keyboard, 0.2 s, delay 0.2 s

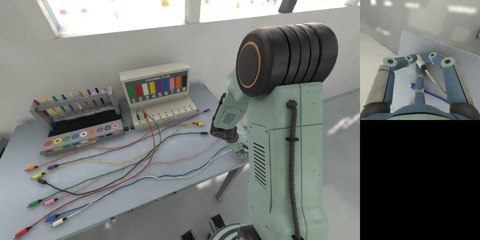R 318 616 383, 64 76 6, -76 65 -7, 12, tips 0 -15 145, 13 5 144, -12 5 144. Base. Camera 631, 0 73 69, 100 0 0

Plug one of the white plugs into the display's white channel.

> a16 r25 w7 k1 q1 j4 x12 thumb 0 1 -1 index -1 -1 -1 middle 2 -2 -2
